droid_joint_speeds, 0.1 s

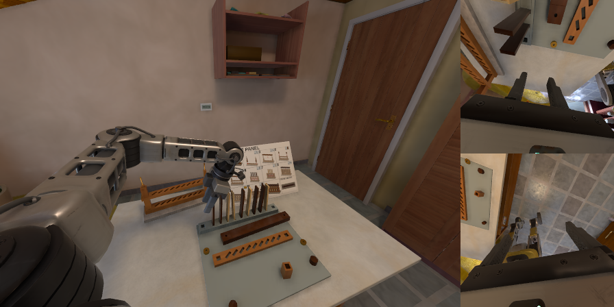R joints 122 58 -87 120 -59 107 -113, 320 -220 411, 0 0 -100, 0 -100 0, 110. L joints 95 61 -106 97 -90 104 -1, 381 382 197, -34 26 -90, -59 -81 -1, 41. Torso joints 478. Base. Head 39 25. Camera 112 58 584, 70 57 -42, 63 -78 0

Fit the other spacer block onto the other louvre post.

[0.01, -0.01, 0.01, -0.02, 0.01, 0.02, 0.00, 0.00, 0.04, -0.66, -0.21, -0.10, 0.25, -0.16, 0.43, 0.63, -0.008, 0.000, 0.000, 0.00, 0.00, 0.00]
